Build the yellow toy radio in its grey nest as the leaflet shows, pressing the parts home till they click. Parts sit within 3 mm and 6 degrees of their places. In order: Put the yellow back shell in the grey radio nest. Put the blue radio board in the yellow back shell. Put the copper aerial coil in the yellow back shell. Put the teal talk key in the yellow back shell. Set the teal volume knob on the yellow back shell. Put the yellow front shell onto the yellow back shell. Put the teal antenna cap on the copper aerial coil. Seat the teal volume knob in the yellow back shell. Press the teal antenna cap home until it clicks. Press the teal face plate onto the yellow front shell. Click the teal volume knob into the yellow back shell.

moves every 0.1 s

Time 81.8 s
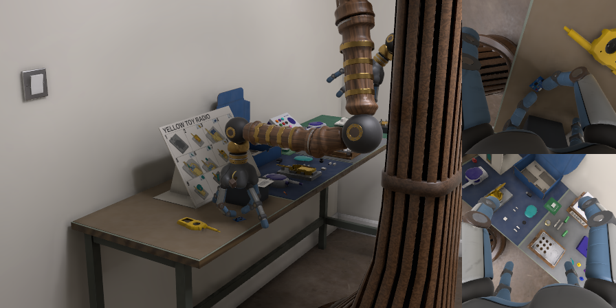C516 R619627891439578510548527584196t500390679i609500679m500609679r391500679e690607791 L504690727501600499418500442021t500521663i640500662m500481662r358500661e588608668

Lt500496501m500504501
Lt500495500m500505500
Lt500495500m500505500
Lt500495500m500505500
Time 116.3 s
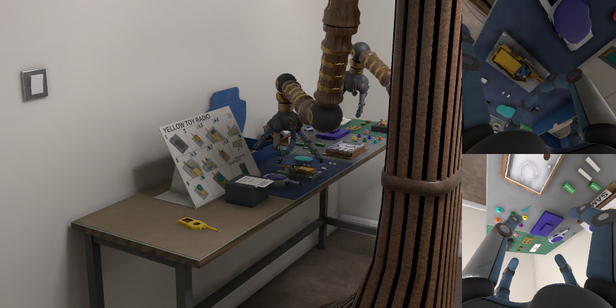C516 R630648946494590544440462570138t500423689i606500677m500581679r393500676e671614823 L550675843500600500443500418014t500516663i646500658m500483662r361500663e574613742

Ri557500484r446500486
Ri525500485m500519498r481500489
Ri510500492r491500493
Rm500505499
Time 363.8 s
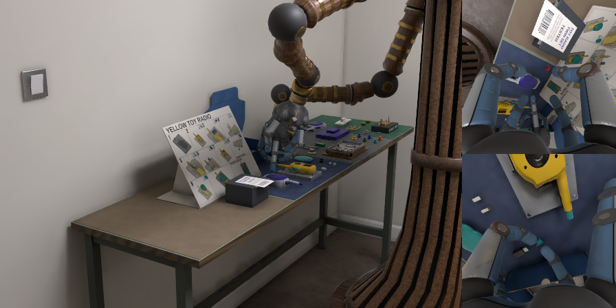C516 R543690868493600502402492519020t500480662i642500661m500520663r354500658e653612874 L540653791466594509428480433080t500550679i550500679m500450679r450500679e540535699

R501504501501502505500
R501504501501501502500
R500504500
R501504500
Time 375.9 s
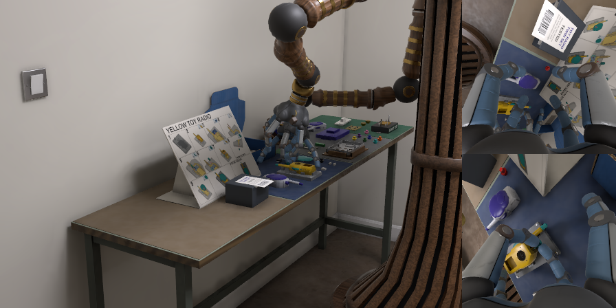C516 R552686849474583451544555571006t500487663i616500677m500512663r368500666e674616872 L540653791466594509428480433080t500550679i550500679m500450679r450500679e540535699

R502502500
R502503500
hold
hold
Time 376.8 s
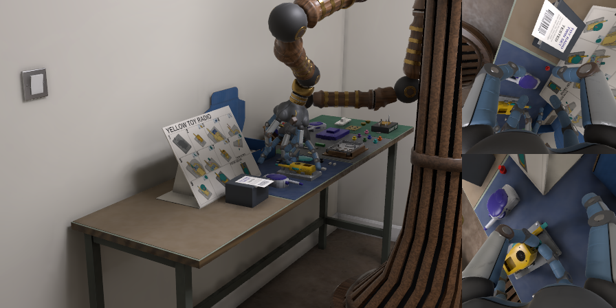C516 R553687848473583452544555571006t500487663i616500677m500512663r367500666e676617872 L540653791466594509428480433080t500550679i550500679m500450679r450500679e540535699

R503499499501500502500
R503499498501500502500
R503499498
R503499499
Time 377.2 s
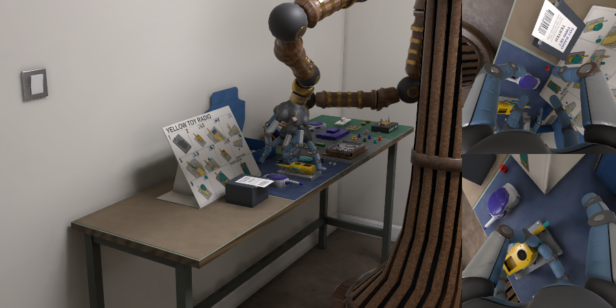C516 R554687848471583453542555572006t500487663i616500677m500512663r367500666e678617872 L540653791466594509428480433080t500550679i550500679m500450679r450500679e540535699

R503499499
R503499499
hold
R502499500
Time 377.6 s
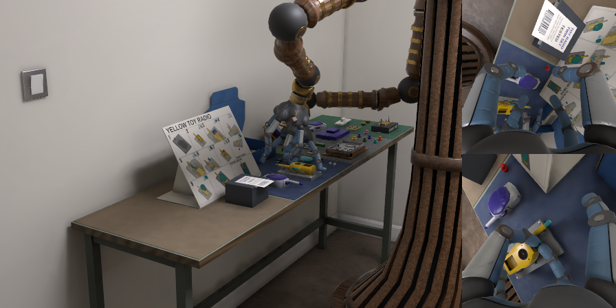C516 R554686847471583453542555572006t500487663i616500677m500512663r367500666e678617872 L540653791466594509428480433080t500550679i550500679m500450679r450500679e540535699

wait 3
R502500500
hold
hold
R502499500
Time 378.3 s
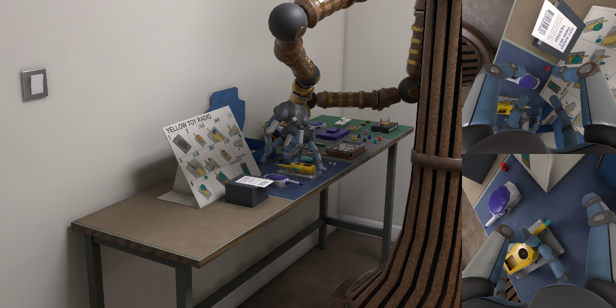C516 R555687847471583453542555572006t500487663i616500677m500512663r367500666e679617872 L540653791466594509428480433080t500550679i550500679m500450679r450500679e540535699

hold
R502499499
R502499499
hold
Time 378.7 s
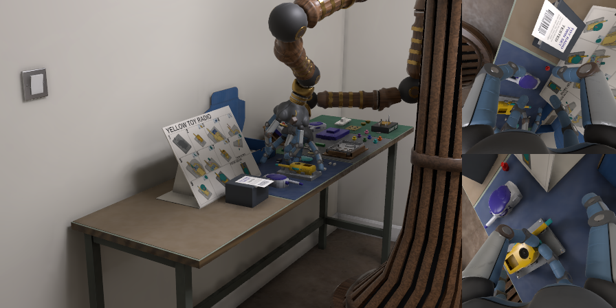C516 R555687847471583453542555572006t500487663i616500677m500512663r367500666e679617872 L540653791466594509428480433080t500550679i550500679m500450679r450500679e540535699

hold
R502500500
hold
hold
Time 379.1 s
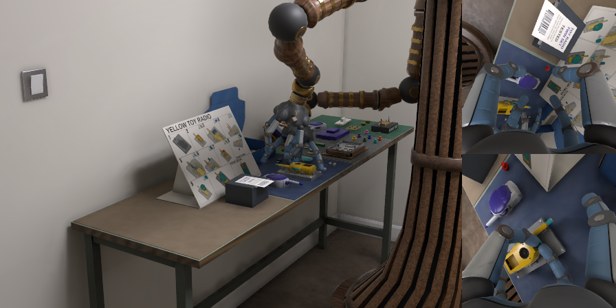C516 R555687847471583453542555572006t500487663i616500677m500512663r367500666e679617872 L540653791466594509428480433080t500550679i550500679m500450679r450500679e540535699

R502500500
hold
R502499500
hold
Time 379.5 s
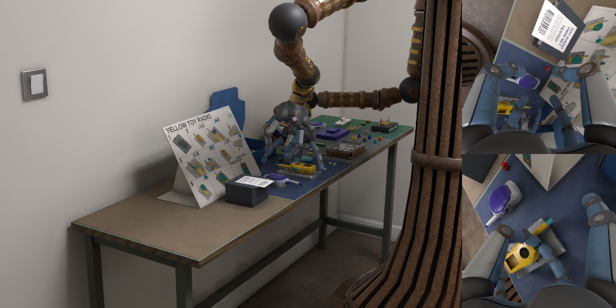C516 R555687847471583453542555572006t500487663i616500677m500512663r367500666e680617872 L540653791466594509428480433080t500550679i550500679m500450679r450500679e540535699

hold
R502500500
hold
hold
hold
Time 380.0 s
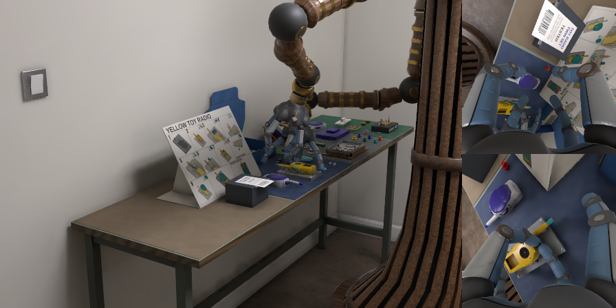C516 R556687847471583453542555572006t500487663i616500677m500512663r367500666e680617872 L540653791466594509428480433080t500550679i550500679m500450679r450500679e540535699

R502500499
hold
hold
R502499500500498499500
R502499500500497498500
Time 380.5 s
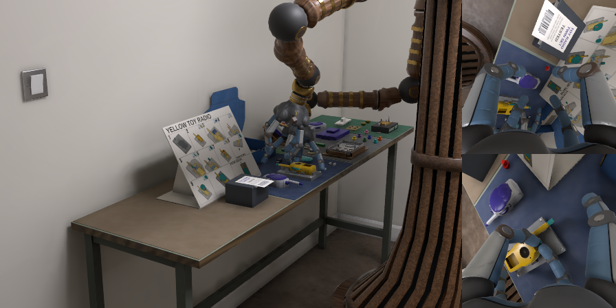C516 R556686847473584453542555573006t500487663i616500677m500512663r367500666e679617872 L540653791466594509428480433080t500550679i550500679m500450679r450500679e540535699

R501500499500497498500
R502500499500497498500
R502500499499497498500
R502500499499497498500
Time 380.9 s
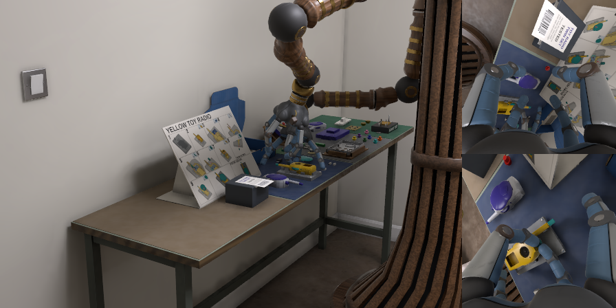C516 R556687846477584451540554574006t500487663i616500677m500512663r367500666e676617872 L540653791466594509428480433080t500550679i550500679m500450679r450500679e540535699

R502500499500497497500
R502500499500497497500
hold
hold
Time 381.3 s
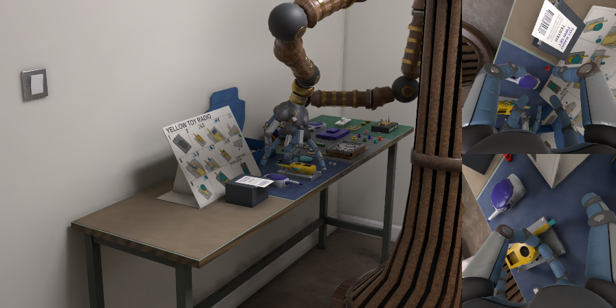C516 R556687846481585450540553575006t500487663i616500677m500512663r367500666e673616872 L540653791466594509428480433080t500550679i550500679m500450679r450500679e540535699

R502499500
hold
hold
Rt500510492m500486489r493500495
Rt500504497m500493496r497500498
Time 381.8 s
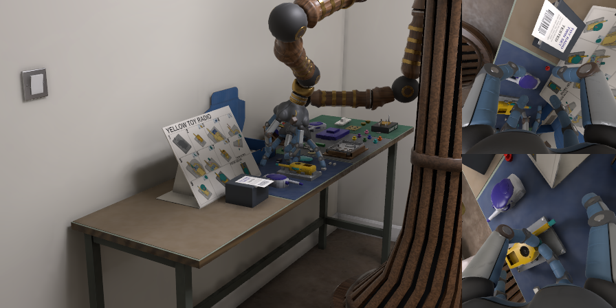C516 R556686846481585450540553575006t500487663i616500677m500512663r364500664e673616872 L540653791466594509428480433080t500550679i550500679m500450679r450500679e540535699

Rt500499500m500501500r501500501
hold
Rt500498500m500502500
Rt500497500m500503500
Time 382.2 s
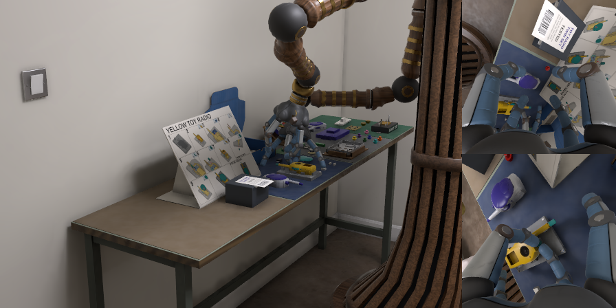C516 R556686846481585450540553575008t500486662i616500677m500514663r367500666e673616872 L540653791466594509428480433080t500550679i550500679m500450679r450500679e540535699

Ri502500499
Rt500497501
hold
hold
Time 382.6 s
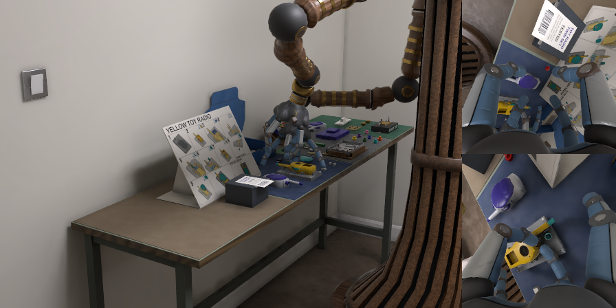C516 R556686846481585450540553575012t500484662i617500676m500516663r367500666e673616872 L540653791466594509428480433080t500550679i550500679m500450679r450500679e540535699

hold
Rt500498502
hold
hold
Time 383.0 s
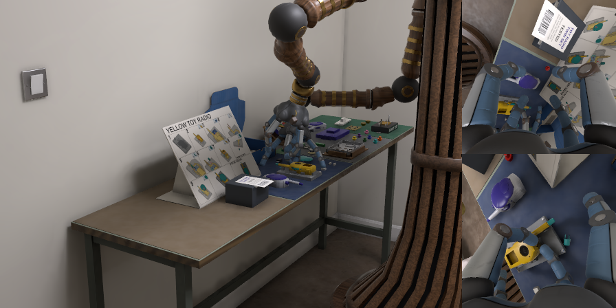C516 R556686846481585450540553575013t500484663i617500676m500516663r367500666e673616872 L540653791466594509428480433080t500550679i550500679m500450679r450500679e540535699

hold
hold
hold
hold
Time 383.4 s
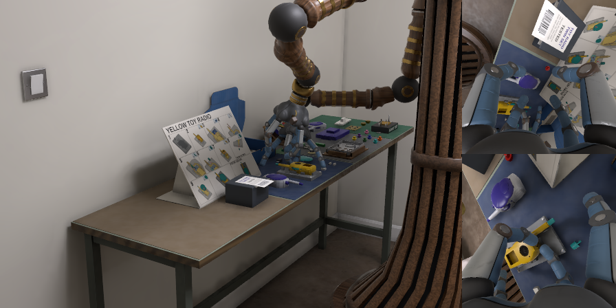C516 R556686846481585450540553575013t500484663i617500676m500516663r367500666e673616872 L540653791466594509428480433080t500550679i550500679m500450679r450500679e540535699

R500500501
R499499503
R499496503
R499491503t500501499i513500493r494500497
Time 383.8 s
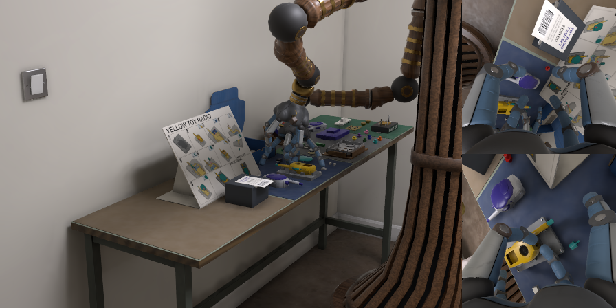C516 R555686847481585450540553575014t500482664i618500676m500516663r367500666e672616872 L540653791466594509428480433080t500550679i550500679m500450679r450500679e540535699

R499483504501500500500t500502499i520500489r491500494
R499476508503501499500i520500488r491500494
R500473515509504497500i514500490
R500473523515506495500i507500494r496500497
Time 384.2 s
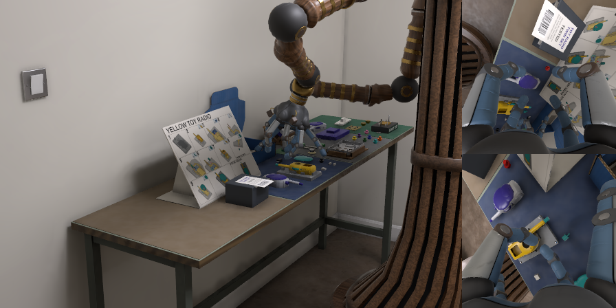C516 R555676853482590459544544578012t500484663i641500662m500516663r356500659e672616872 L540653791466594509428480433080t500550679i550500679m500450679r450500679e540535699

R500474525517506493500i505500495r498500498
R500477524516506493500i505500496r498500499
R500483518513505495500i503500497
R500488512509503497500
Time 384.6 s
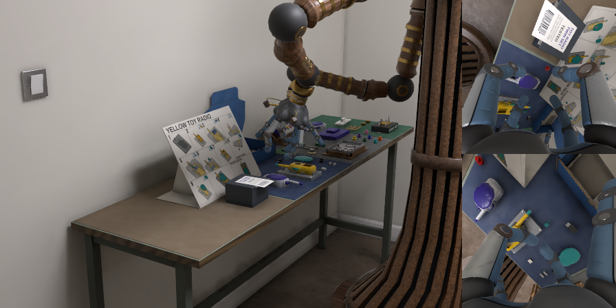C516 R555667862487597480554524581012t500484663i641500662m500516663r354500657e667615872 L540653791466594509428480433080t500550679i550500679m500450679r450500679e540535699

R501494506505501498500i505500496
Ri505500496
hold
Ri503500497
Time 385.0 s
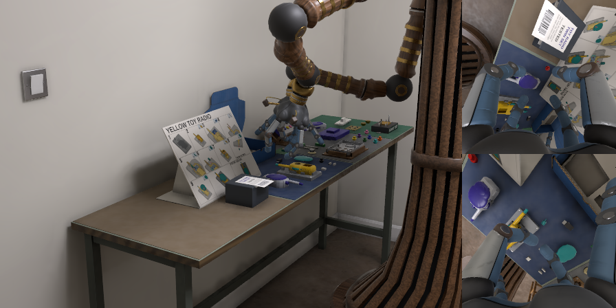C516 R555667864489598483555521581012t500484663i645500659m500516663r354500658e666615872 L540653791466594509428480433080t500550679i550500679m500450679r450500679e540535699

hold
hold
Rt500496503i499500501m500504503r502500502
Rt500476514i491500507m500524514r510500507
Rt500444520i478500515m500556521r523500515
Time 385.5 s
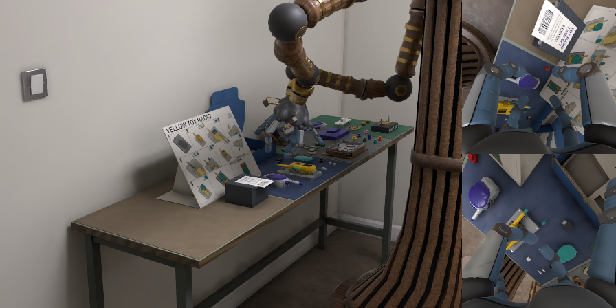C516 R555667863489598483554521581027t500476669i643500660m500523668r357500661e666615872 L540653791466594509428480433080t500550679i550500679m500450679r450500679e540535699

Rt500428514i470500518m500580513r530500517
Rt500435501i474500514m500564502r525500513
Rt500461495i484500507m500541494
hold
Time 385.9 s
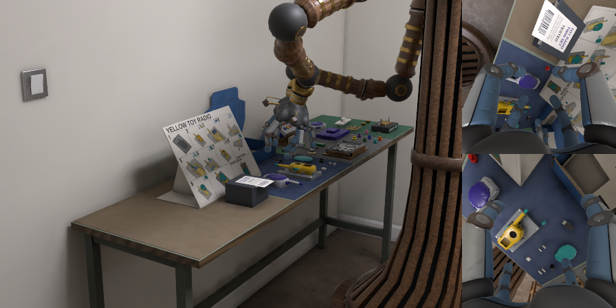C516 R555667863489598483554521581187t500395681i612500678m500602681r388500678e665615872 L540653791466594509428480433080t500550679i550500679m500450679r450500679e540535699

Rt500495498
hold
Rt500506501i494500501m500494501r505500501
Rt500528507i482500505m500482505r518500505
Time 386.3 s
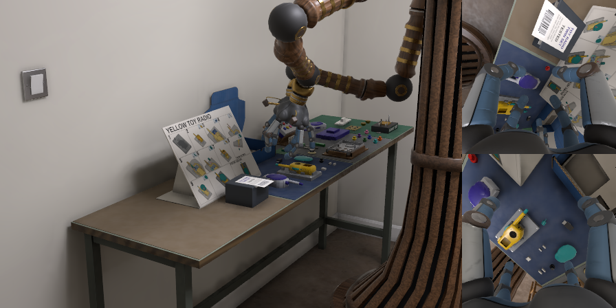C516 R555667863489598483554521581196t500392679i608500679m500608679r391500679e666615872 L540653791466594509428480433080t500550679i550500679m500450679r450500679e540535699

Rt500528507i482500505m500482505r518500505
Rt500528505i482500504m500482504r518500504
Rt500529502i482500503m500482503r518500503
Rt500529500i482500502m500482502r518500502
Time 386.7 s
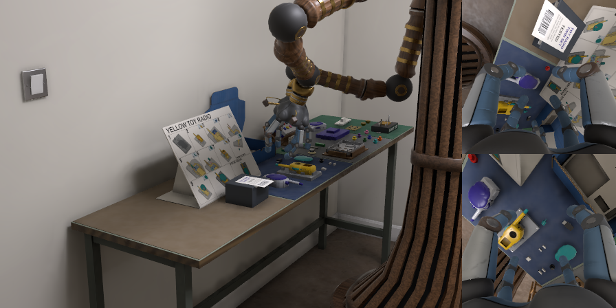C516 R555667863489598483554521581135t500430687i585500685m500585685r414500685e666615872 L540653791466594509428480433080t500550679i550500679m500450679r450500679e540535699

Rt500528498i482500501m500482501r518500501
Rt500528495i482500500m500482500r518500500
Rt500526492i482500499m500482499r518500499
Ri482500498m500482498r518500498
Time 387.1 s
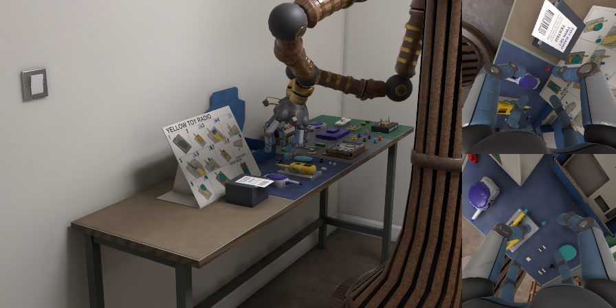C516 R555667863489598483554521581075t500468682i563500685m500562686r437500685e666615872 L540653791466594509428480433080t500550679i550500679m500450679r450500679e540535699

Rt500507497i482500498m500482498r518500498
Ri484500497m500484497r516500497
Ri486500498m500485497r514500498
R499502499501500500500i483500496m500483496r516500496
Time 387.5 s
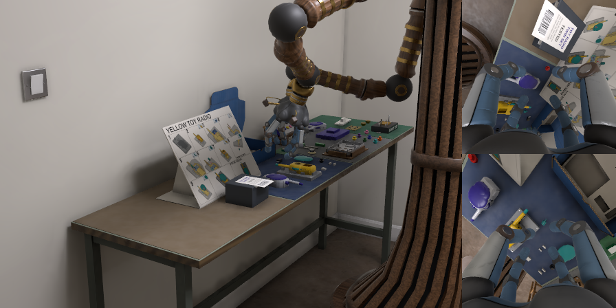C516 R555667863489598483554521581047t500475679i542500683m500541682r457500682e666615872 L540653791466594509428480433080t500550679i550500679m500450679r450500679e540535699

R495506497502500499500i485500496m500486496r515500496
R491509495503499498500i488500497m500489497r512500497
R489512493503499498500i493500499m500493499r508500499
R488513492503499498500t500501499i498500499m500498499r502500499
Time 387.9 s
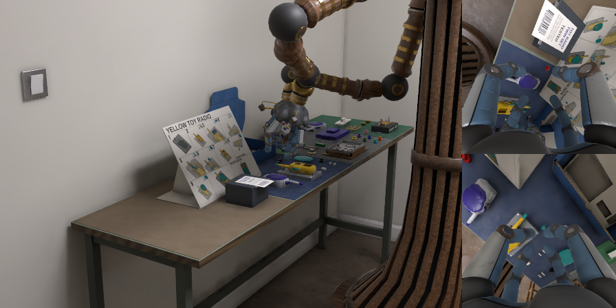C516 R551671861492599486554516582032t500475679i527500679m500527679r472500679e660614872 L540653791466594509428480433080t500550679i550500679m500450679r450500679e540535699

R488512493503499499500t500505497i494500497m500495497r505500497
R488512493503499499500t500501500i499500500m500499500r502500500
R489512493504499498500t500499501
R489511494
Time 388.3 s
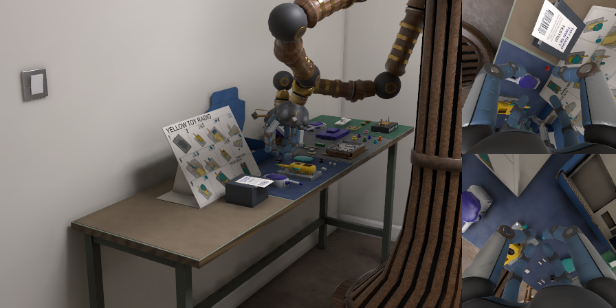C516 R545677858495600491553510584029t500477678i525500678m500525678r475500678e652612871 L540653791466594509428480433080t500550679i550500679m500450679r450500679e540535699

R490510494503500499500
R494507496
R498502498501499500500
hold
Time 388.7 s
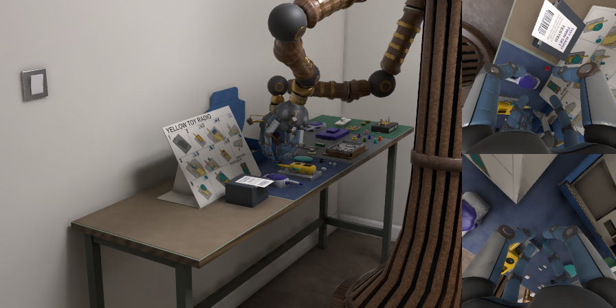C516 R541680857497600494553507585030t500476679i525500679m500525679r475500679e648610870 L540653791466594509428480433080t500550679i550500679m500450679r450500679e540535699

hold
hold
R502505500
R503511499
